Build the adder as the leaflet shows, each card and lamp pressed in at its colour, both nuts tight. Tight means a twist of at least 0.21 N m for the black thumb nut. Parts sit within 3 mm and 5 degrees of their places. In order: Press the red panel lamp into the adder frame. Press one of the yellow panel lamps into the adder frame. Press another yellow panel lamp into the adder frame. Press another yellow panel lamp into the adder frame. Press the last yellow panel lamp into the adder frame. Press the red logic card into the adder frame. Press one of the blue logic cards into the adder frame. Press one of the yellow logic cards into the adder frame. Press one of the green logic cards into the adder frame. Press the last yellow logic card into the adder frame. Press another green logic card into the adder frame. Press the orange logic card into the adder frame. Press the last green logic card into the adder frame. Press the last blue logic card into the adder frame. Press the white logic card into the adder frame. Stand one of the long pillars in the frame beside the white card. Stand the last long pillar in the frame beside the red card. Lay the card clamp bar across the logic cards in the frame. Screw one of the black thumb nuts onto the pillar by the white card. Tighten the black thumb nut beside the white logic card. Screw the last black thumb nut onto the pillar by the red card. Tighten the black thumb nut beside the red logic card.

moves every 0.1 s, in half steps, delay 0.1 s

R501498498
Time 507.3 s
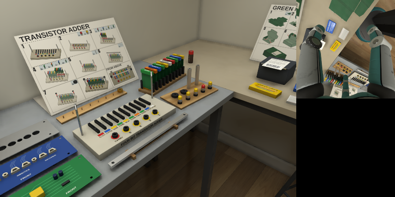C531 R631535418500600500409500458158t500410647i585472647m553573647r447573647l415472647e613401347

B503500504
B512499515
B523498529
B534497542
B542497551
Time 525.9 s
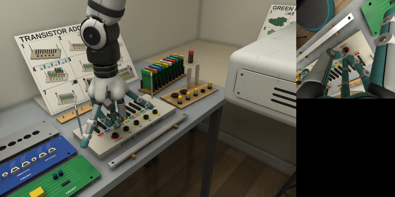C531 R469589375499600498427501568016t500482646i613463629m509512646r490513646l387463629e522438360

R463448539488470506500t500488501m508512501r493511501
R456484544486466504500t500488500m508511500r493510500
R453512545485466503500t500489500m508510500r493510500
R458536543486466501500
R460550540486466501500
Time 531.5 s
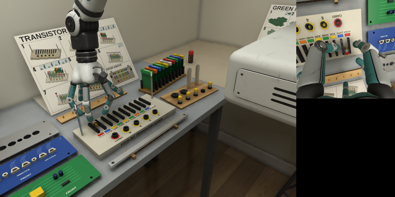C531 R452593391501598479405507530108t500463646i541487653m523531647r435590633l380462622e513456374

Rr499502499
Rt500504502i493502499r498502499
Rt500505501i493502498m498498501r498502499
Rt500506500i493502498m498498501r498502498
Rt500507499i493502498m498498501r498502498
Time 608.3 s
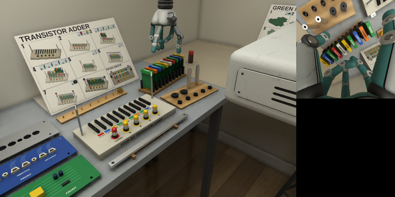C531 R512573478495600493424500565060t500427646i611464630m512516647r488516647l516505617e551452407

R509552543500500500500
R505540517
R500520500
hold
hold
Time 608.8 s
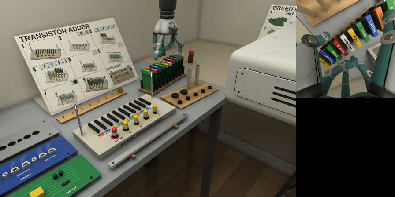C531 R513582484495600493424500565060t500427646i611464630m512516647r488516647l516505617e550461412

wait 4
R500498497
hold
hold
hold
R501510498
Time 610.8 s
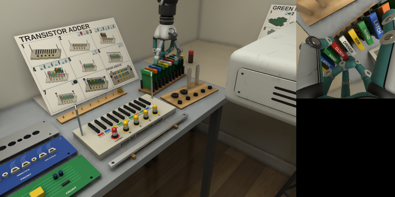C531 R513588484495600494423500564038t500440647i611464630m507509643r494508643l516505617e549464413

Rm488485486r512485486
hold
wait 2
R503476497
R503452497
R504422495
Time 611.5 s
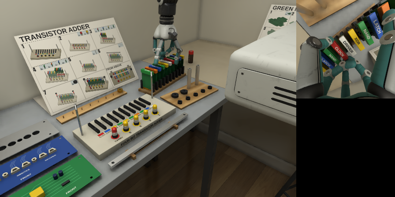C531 R513585484495600494423500564037t500440648i611464630m506508643r494508643l516505617e550460412

R504406495
R501398496
R494406488
R476426463498502499500
R458450435
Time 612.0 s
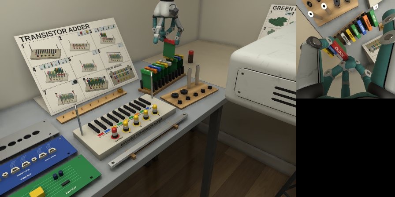C531 R512561482494600494423499564037t500440648i611464630m506508642r494508642l516505617e552447404

R444470416498502499500
R439482410498502499500
R439496407497504497500
R438508406
R438514406497502500500
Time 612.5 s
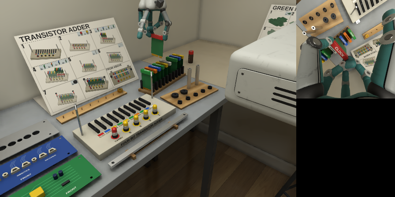C531 R496556460496600493425502566037t500440648i611464630m506508642r494508642l516505617e546438392

R438514406497502500500
R439514407498502499500
R439512407498502499500
R439512407498504499500
R439512407497504500500
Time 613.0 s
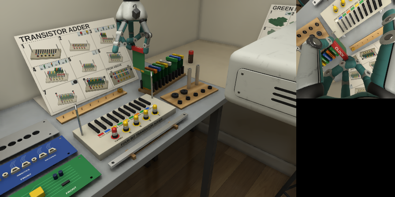C531 R479560435497600492427503568037t500440648i611464630m506508642r494508642l516505617e537436382

R440514405496502499500
R440512405
R439512407498502499500
R439512407498504499500
R441512408
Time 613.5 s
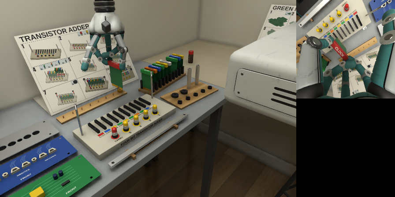C531 R463564412498600490428506569037t500440648i611464630m506508642r494508642l516505617e530437374

R442514409497502500500
R449518420497502500500
R459524436497502500500
R478532464
R494534488
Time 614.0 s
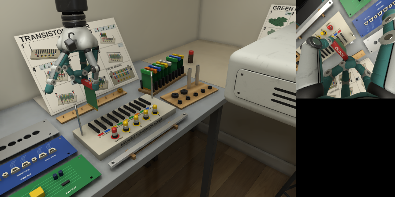C531 R447570389499599489430508571037t500440648i611464630m506508642r494508642l516505617e519443366

R503522500
hold
hold
hold
hold
R503498500
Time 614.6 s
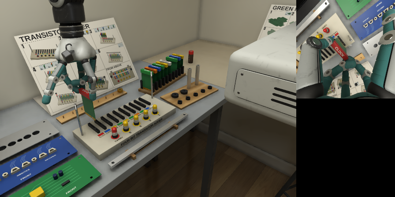C531 R447574389499599489430507571037t500440648i611464630m506508642r494508642l516505617e518444366

hold
hold
R504498501
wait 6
R504518501500502500500
R506538502500504497500
R504542501
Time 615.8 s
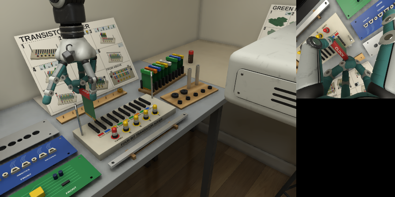C531 R447577389499599489431508572037t500440648i611464630m506508642r494508642l516505617e517447367

R503536500
R504528498
R504522498
R503522500
R504528501
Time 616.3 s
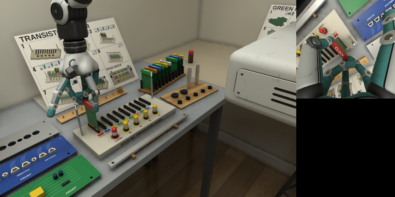C531 R447585389500599488431509572036t500440648i611464630m506507642r494507642l516505617e514451368

R504524501
hold
R507508498
R507502498
R505500497
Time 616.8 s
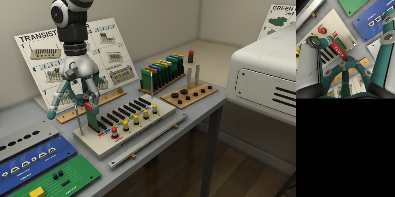C531 R447586389501599487431510572036t500439648i611464630m506506641r495506641l516505617e513452369

hold
R506502499
R506502499
Rt500502500m500500498r500501498
Rt500475496m506508500r494508500
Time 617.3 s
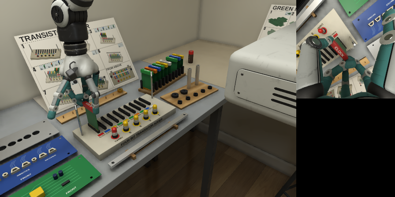C531 R447586389500599488431509572037t500439648i611464630m506507641r494507641l516505617e514451369

Rt500468493
Rt500469492m506508499r494508499
Rt500495499m506509502r494508502
Rt500512504m502505504r498504504
Rt500517505m499500503r501500503
